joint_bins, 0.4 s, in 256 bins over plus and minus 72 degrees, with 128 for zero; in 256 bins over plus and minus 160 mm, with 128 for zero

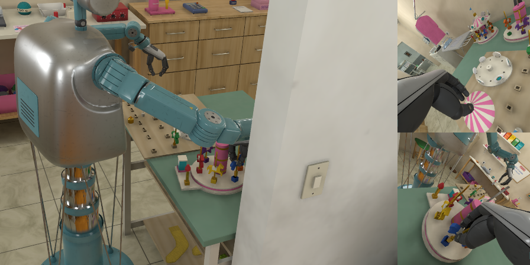R joints 57 51 -60 58 109 -82 -100, 466 -365 116, 0 1 -100, -12 99 1, 7, tips 16 35 124, 20 58 125, 3 56 126. L joints 54 56 -51 99 70 -58 -1, 527 271 219, 4 0 -100, -81 58 -3, 18, tips 15 -30 124, 21 -63 125, 4 -63 125. Torso joints 392. Base. Camera -609 -1416 1084, 56 67 -50, 79 -61 7

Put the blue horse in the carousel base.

128 126 128 124 127 127 123 0 127 127 129 128 128 128 128 127 127 128 128 128 128 128 128 128 49 128 128 128 128 128 128 128 128 128 128 128 128 128
